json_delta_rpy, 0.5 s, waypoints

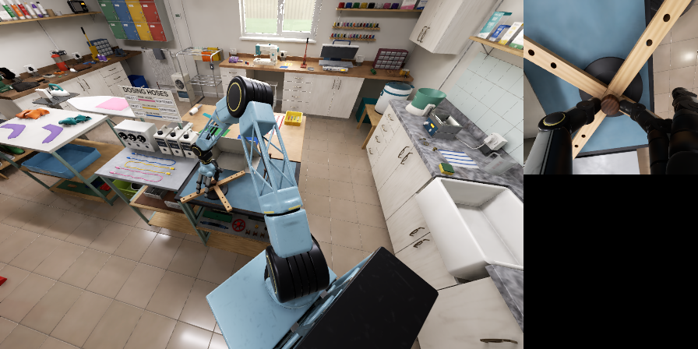R 766 -42 105, 0 -1 -100, -43 90 -1, 27, tips 0 -27 176, 30 108 170, 0 23 178, -30 108 169. Base. Camera 3 154 947, 54 -41 -73, -61 -79 0

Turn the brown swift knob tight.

{"arm": {"position": {"x": 0.6, "y": 0.0, "z": 0.8}, "rotation": {"roll": 0.0, "pitch": -0.2, "yaw": -58.3}, "grip": 0.08, "thumb": {"thumb_x": 0.0, "thumb_y": 11.6, "thumb_z": -3.4}, "index": {"index_x": 0.0, "index_y": -6.1, "index_z": 3.5}, "middle": {"middle_x": 0.0, "middle_y": -16.4, "middle_z": -6.1}, "ring": {"ring_x": 0.0, "ring_y": -11.9, "ring_z": 6.3}}}
